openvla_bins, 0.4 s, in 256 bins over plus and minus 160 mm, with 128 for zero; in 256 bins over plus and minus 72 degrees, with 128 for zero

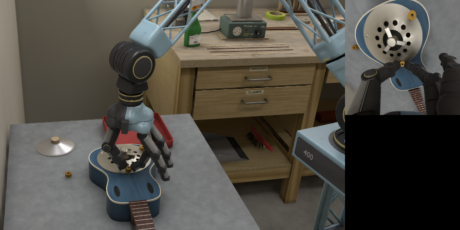R -112 123 1247, -7 89 46, 99 13 -10, 8, tips 0 -17 175, 30 100 174, 0 14 177, -30 100 174. Camera 780, 7 -88 -46

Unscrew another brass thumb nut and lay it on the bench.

128 127 127 128 129 129 16 128 125 129 128 128 128 128 132 129 128 128 128
